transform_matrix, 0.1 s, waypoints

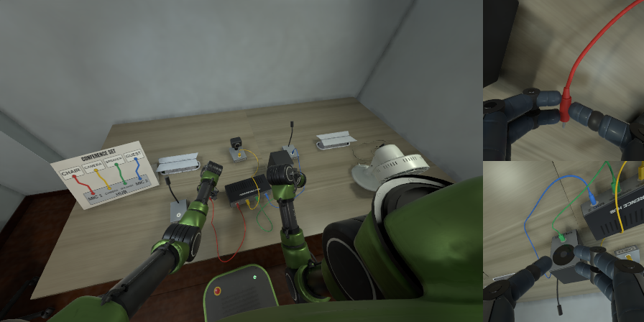R 431 -354 1000, 40 -21 -89, 40 91 -4, 26, tips 0 -22 145, 12 21 147, -12 21 147. L 559 35 800, 3 -4 -100, -41 91 -4, 7, tips 0 14 127, 12 -11 130, -12 -10 130. Base. Camera 106 -23 1662, 60 -18 -78, -28 -96 0
right matrix: -0.821 0.403 0.405 0.431 0.344 0.915 -0.213 -0.354 -0.456 -0.036 -0.889 1.000; gripper: 0.026; thumb: 0.000 -0.022 0.145; index: 0.012 0.021 0.147; middle: -0.012 0.021 0.147
left matrix: -0.914 -0.406 0.025 0.559 -0.406 0.913 -0.037 0.035 -0.008 -0.044 -0.999 0.800; gripper: 0.007; thumb: 0.000 0.014 0.127; index: 0.012 -0.011 0.130; middle: -0.012 -0.010 0.130
base: 0.000 0.000 0.000

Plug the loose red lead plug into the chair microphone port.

right matrix: -0.821 0.403 0.405 0.431 0.344 0.915 -0.213 -0.353 -0.456 -0.036 -0.889 1.000
left matrix: -0.922 -0.379 0.071 0.556 -0.386 0.912 -0.142 0.038 -0.011 -0.158 -0.987 0.806; gripper: 0.000; thumb: 0.000 0.009 0.125; index: 0.012 -0.007 0.128; middle: -0.012 -0.005 0.128
base: 0.000 0.001 0.000
